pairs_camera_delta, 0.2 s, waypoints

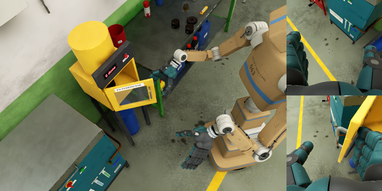R 107 -64 1508, -56 80 22, -65 -59 47, 112, tips 0 -71 180, 43 67 183, 14 67 183, -14 67 183, -43 67 183. L 225 291 1143, -62 58 53, -20 -77 61, 156, tips 0 97 180, 43 -93 183, 14 -93 183, -14 -93 183, -43 -93 183. Camera 2388, -14 -53 -84

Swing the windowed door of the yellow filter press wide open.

R: position x=+9 y=+41 z=-27 rotation rx=-0.4 ry=-1.5 rz=-2.5 grip=-1 thumb thumb_x=+0 thumb_y=+0 thumb_z=+0 index index_x=+0 index_y=+0 index_z=+0 middle middle_x=+0 middle_y=+0 middle_z=+0 ring ring_x=+0 ring_y=+0 ring_z=+0 little little_x=+0 little_y=+0 little_z=+0 | L: position x=+0 y=+0 z=+0
